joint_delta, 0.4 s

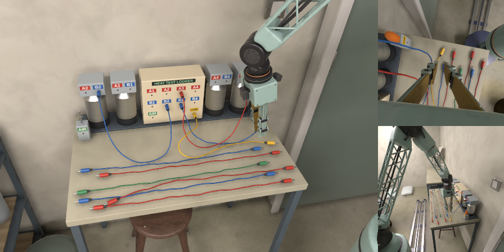R joints 58 25 121 -18 41 134, 281 -527 95, -22 -2 -97, -4 100 -1, 24. Torso joints 15. Base. Camera 772 299 847, -20 -75 -63, -97 22 4

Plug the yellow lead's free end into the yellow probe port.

R559512520524489586500 B500500500
